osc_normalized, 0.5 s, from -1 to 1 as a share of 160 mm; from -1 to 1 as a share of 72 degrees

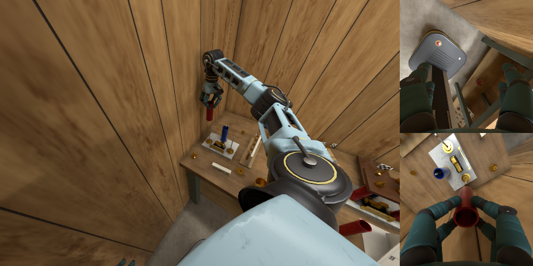R 525 -499 1065, 0 0 -100, 26 97 0, 13, tips 19 -15 129, 19 15 130, -19 15 130, -19 -15 130. L 240 171 793, 11 -37 -92, 67 -65 34, 112, tips 19 66 131, 19 -66 131, -19 -66 131, -19 66 131. Base. Head -42 45. Camera 113 -56 1458, 53 -47 -71, -67 -74 0

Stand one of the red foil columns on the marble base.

[-0.023, -0.018, -0.108, 0.000, 0.000, 0.000, 0.99, 0.000, 0.000, 0.000, 0.000, 0.000, 0.000, 0.000, 0.000, 0.000, 0.000, 0.000, 0.000, 0.000, 0.000, 0.000, 0.000, 0.000, 0.000, -1.00, 0.000, 0.000, 0.000, 0.000, 0.000, 0.000, 0.000, 0.000, 0.000, 0.000, 0.000, 0.000, 0.000, 0.000, 0.000, 0.000, 0.000]
